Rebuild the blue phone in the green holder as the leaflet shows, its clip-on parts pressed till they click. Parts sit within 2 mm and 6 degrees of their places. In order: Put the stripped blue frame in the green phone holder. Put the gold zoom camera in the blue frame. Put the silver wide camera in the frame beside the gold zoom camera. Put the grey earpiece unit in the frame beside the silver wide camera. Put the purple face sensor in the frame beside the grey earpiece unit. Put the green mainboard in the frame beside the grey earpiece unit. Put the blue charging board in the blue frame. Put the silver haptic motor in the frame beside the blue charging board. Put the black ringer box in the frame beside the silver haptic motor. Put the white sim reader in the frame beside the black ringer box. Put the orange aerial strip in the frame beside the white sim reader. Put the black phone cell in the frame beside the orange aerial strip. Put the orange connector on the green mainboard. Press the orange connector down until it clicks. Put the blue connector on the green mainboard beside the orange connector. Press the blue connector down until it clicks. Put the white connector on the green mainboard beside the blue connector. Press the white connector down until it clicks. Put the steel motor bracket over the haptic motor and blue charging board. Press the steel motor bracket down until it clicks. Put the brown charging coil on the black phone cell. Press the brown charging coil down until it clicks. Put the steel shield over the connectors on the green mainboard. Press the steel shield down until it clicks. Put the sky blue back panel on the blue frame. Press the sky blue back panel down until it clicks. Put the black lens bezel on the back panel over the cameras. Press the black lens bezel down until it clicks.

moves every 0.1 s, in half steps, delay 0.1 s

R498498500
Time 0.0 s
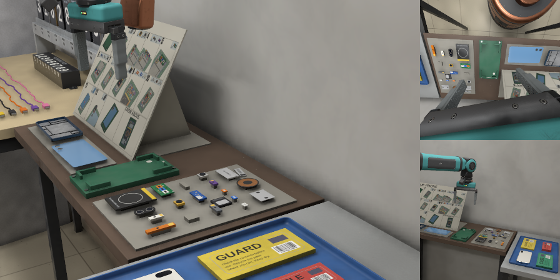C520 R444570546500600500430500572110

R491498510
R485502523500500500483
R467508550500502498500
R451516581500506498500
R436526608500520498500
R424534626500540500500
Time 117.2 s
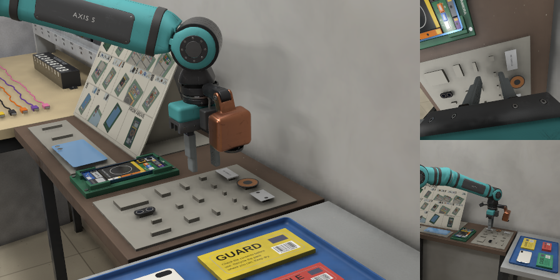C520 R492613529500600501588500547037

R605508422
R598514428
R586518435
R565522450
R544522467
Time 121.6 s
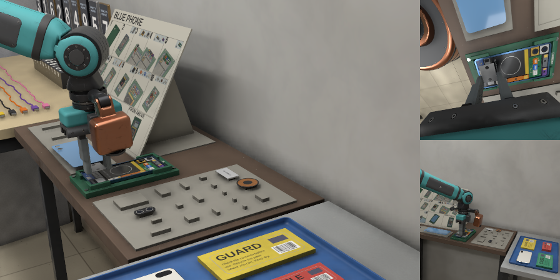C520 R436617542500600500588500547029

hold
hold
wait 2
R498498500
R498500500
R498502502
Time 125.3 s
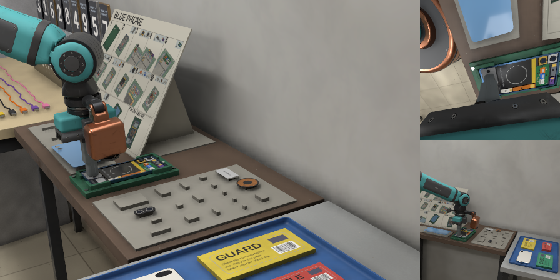C520 R434619544500600500588500547000

R569468484500500500540
R604474476500500500540
R630478470500500500521
R640486468
R644490466
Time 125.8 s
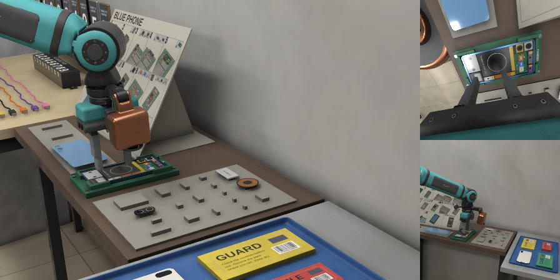C520 R448614541499600500588500547048

R646494467
R646496467
R646500469
R644504468
R642508468
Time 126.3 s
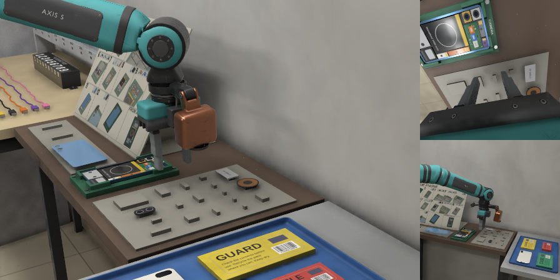C520 R478613535499600500588501547048

R636514468
R626518471
R599522478
R569524484
R537516492
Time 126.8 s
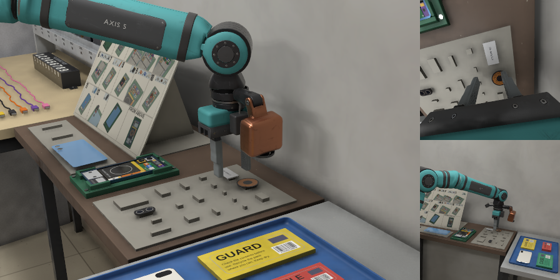C520 R505616529499600500588501547048

hold
hold
hold
R498504500
R498508500
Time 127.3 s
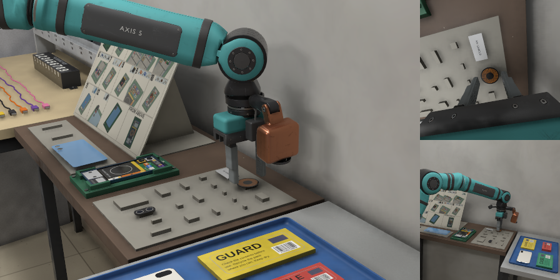C520 R509619528500600500588500547048

R498512500
R498510500
R498508500
hold
hold
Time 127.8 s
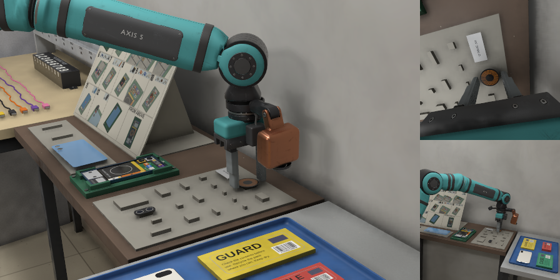C520 R510621528499600500588500547048

R498498500
R498498500500500498490
hold
hold
hold
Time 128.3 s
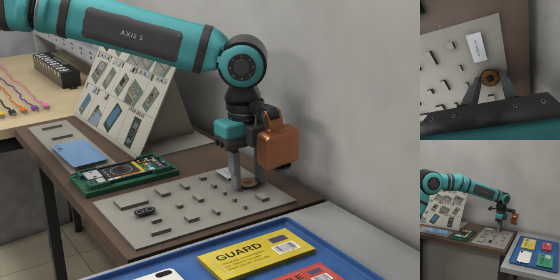C520 R510622528500600500588500547041

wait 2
R498490500
R494482502
R478472507
R455468515
R420468527
R392470538
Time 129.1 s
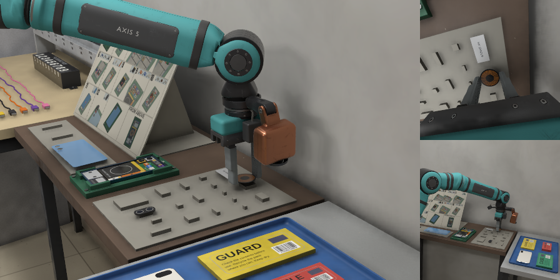C520 R507619528500600500588500547041

R371476544
R363482546
R361486546
R361490548
R361492548
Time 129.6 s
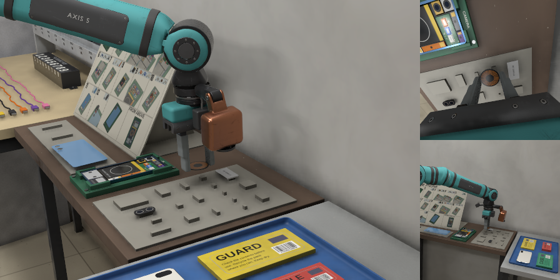C520 R484615537501600500588499547041

R361496548
R365502546
R373506543
R396512534
R422516525
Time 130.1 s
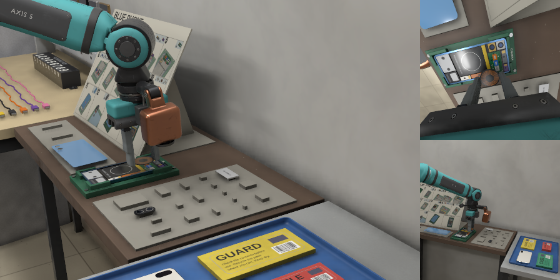C520 R457615546501600500588499547041

R455518515
R477514509
R490508503
hold
hold
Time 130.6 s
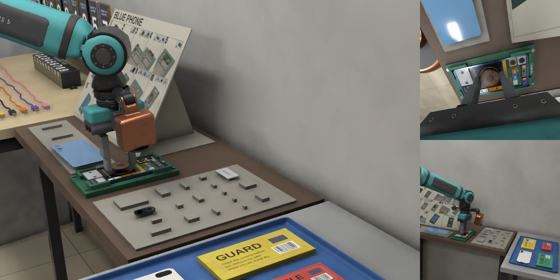C520 R447618550500600500588500547041

R498498500
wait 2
R500500500
R500502500
R500504500
R498504500500500500504
R498502500
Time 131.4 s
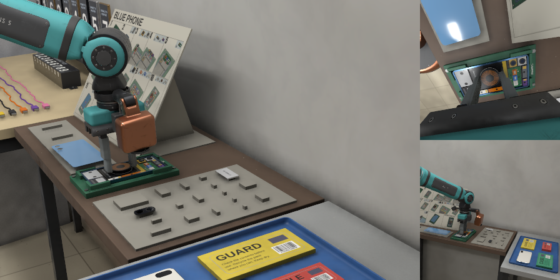C520 R447619550500600500588500547041

hold
hold
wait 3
R496494500
R496490500500500500460
R496490500500500500460
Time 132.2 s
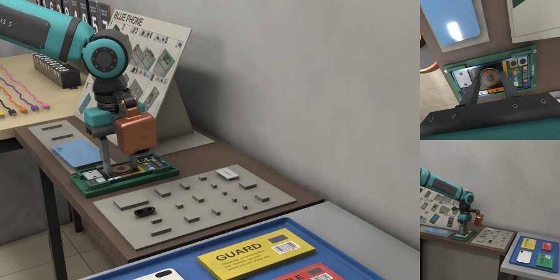C520 R447619550500600500588500547042

R496492500500500500490
R498496500500500500490
hold
hold
hold
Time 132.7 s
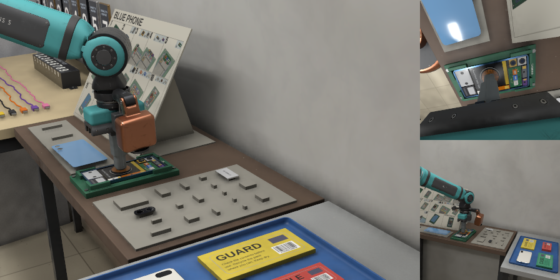C520 R447619550500600500588500547000

R498502500
R498506500
R498510500
R498512500
R498516500
R498520500
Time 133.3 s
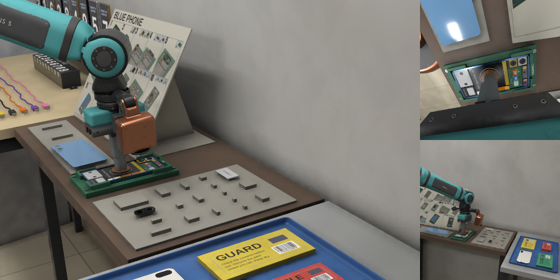C520 R447619550500600500588500547000

R496524500
R498526500
R498526500
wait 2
R498512500
R498498500
R498492500
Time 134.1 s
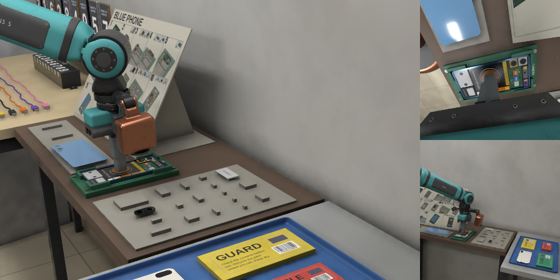C520 R447620549500600500588500547000

R500486500
R506478498
R520470495500500500533
R551468491
R583470487
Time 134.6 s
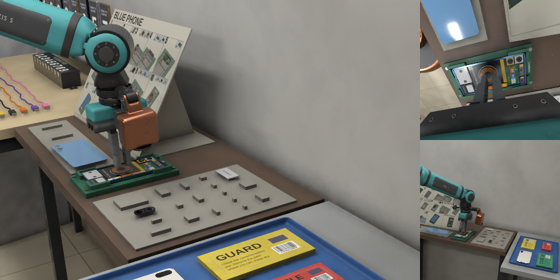C520 R449616549500600500588500547021

R609478482
R621484481
R625490479
R625496479
R626502477
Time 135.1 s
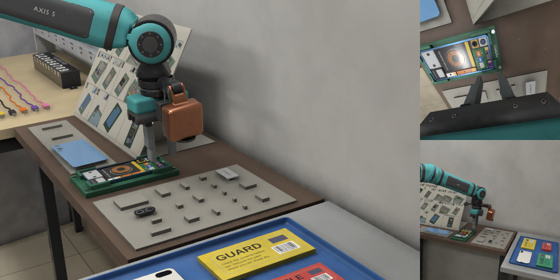C520 R471613546499600500588501547033

R625508479
R617514481
R603520482
R577522487
R551522491
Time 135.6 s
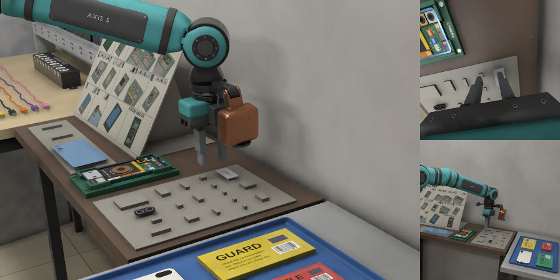C520 R495616542499600500588501547033

R524516495
hold
hold
hold
R498504502
R498508502
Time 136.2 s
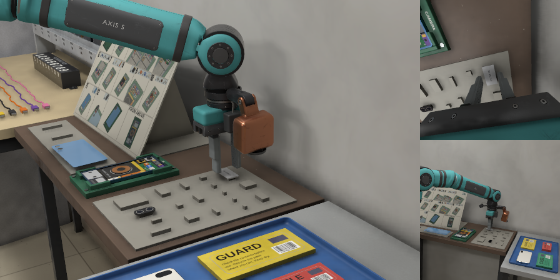C520 R500619541500600500588500547033

R498512502
R498510500
R498508500
hold
hold
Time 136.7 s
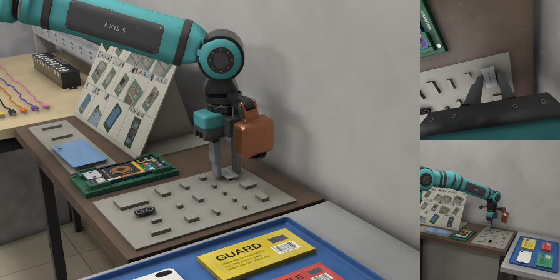C520 R500621541500600500588500547033

hold
R498496500500500498490
hold
hold
hold
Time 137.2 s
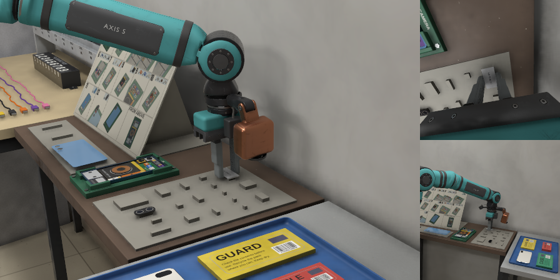C520 R500622541500600500588500547025

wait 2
R498490500
R494480502
R484464505
R465450510
R431444520
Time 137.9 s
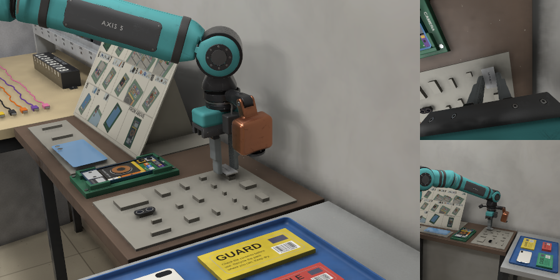C520 R499619541500600500588500547025

R396448530
R370462538
R359476540
R361496540
R370514538
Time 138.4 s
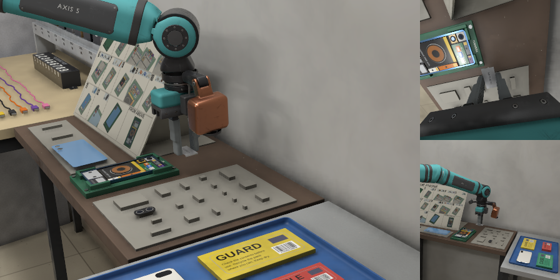C520 R478611548501600500588499547025

R398530530
R429538520
R461534510
R482526505
hold
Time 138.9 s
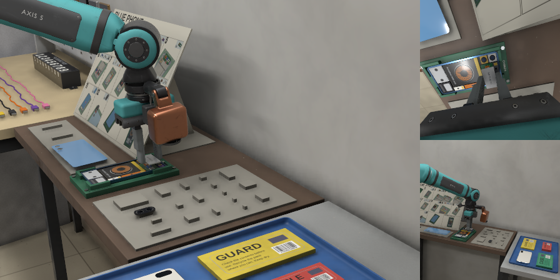C520 R462617552500600500588500547025

hold
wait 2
R498500502
R498502502
R498504502
R498502500500500500504
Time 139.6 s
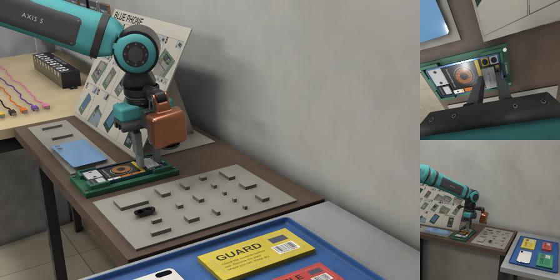C520 R461619553500600500588500547025

hold
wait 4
R496494500
R496492500500500500471
R496490500
hold
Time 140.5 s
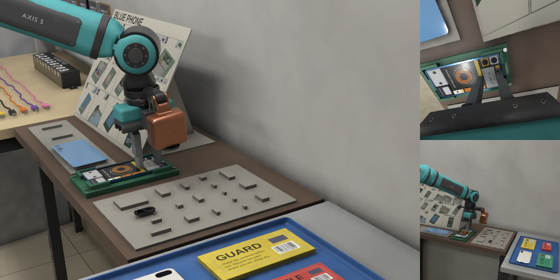C520 R461619553500600500588500547021

hold
R498498500
R498502500
R498508500
R498512502
R498514502
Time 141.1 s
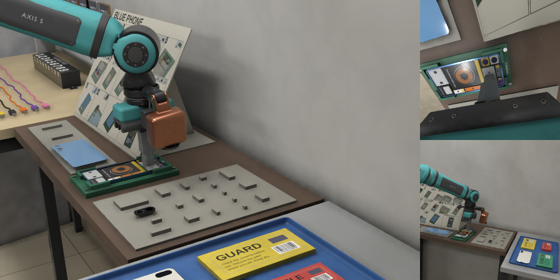C520 R461619553500600500588500547000

R498516502
R498522500
R498526500
R498530500
hold
R498530500
hold
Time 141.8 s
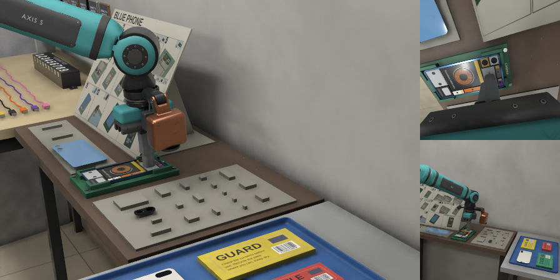C520 R461620553501600500588499547000

hold
R496514500
R496498500
R496492500
R494486500
R480480495
R460476492500496500540
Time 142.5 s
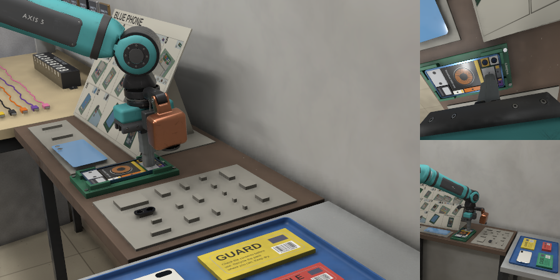C520 R461619553500600500588500547000

R430472496500474500540
R408472503500446500540
R403476512500414500540
R411482519500394500540
R424488524500382500528
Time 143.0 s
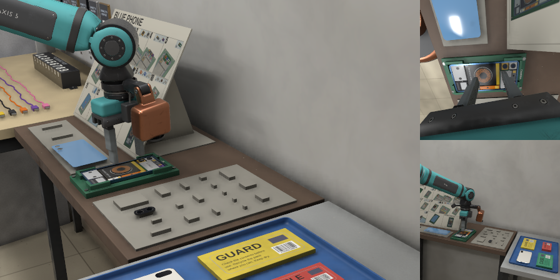C520 R448615553500600500575500566059

R434492526500380500500
R440492527500378500500
R444494527500378500500
R446496529500378500500
R450498529500378500500
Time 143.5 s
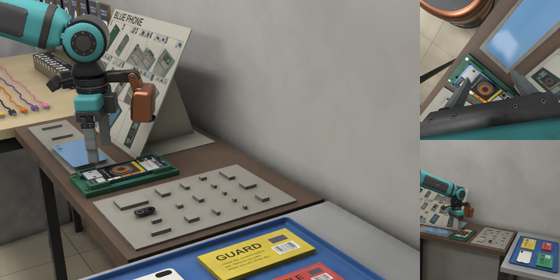C520 R435613558500600500502500600087

R452498531502378500500
R454498531502378500500
R456500531502378500500
R458500534500378500500
R460502534500378500500
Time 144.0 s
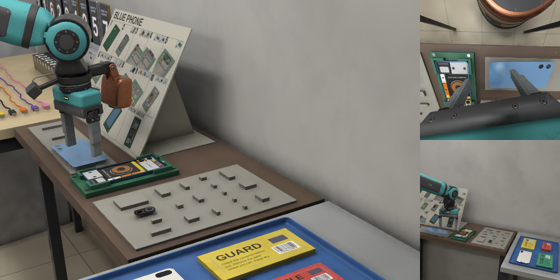C520 R426613564500600500426500568087

R462504536500378500500
R464504540500378500500
R467508544500380500500
R475514553500392502500
R487518557500410502500
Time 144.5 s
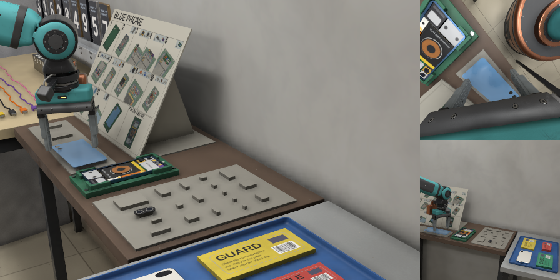C520 R419614571501600500401501489087

R503522552500442502500
R515520543502470500500
R517514525
hold
hold
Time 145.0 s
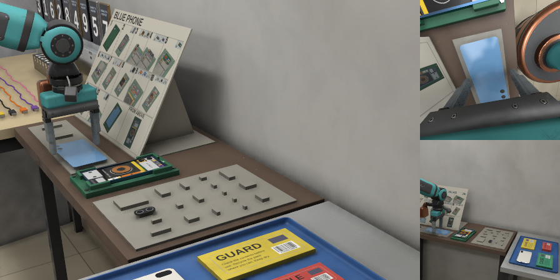C520 R419619581500600500413500450087

R498498500500500500500
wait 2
R498504500
R498510500
R498512500
R498512500
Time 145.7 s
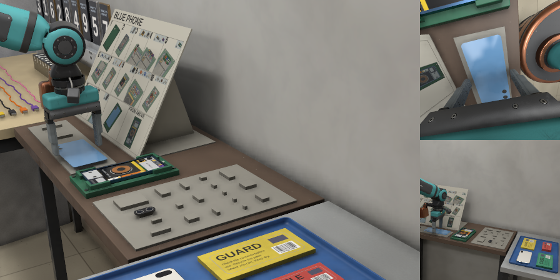C520 R420620581500600500413500450087

R498508498
hold
R498502498
R498500500
R498500500500500500488
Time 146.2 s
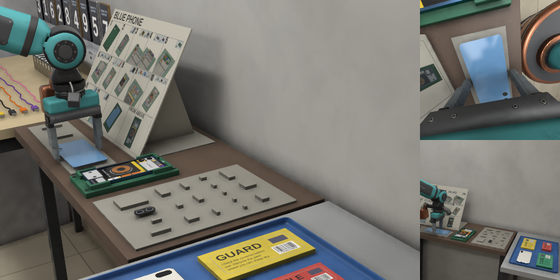C520 R420621581500600500413500450087

R498498500
hold
R498498500500500500497
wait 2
R498490500
R498480498
R495466484500504500500
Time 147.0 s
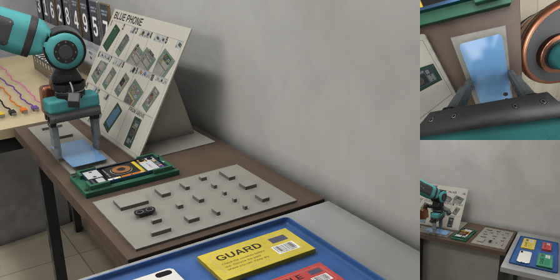C520 R420621581500600500413500450076

R494456468500512500500
R505452442500542500500
R522452425500574498500
R539462418500602500500
R547474419500614500500
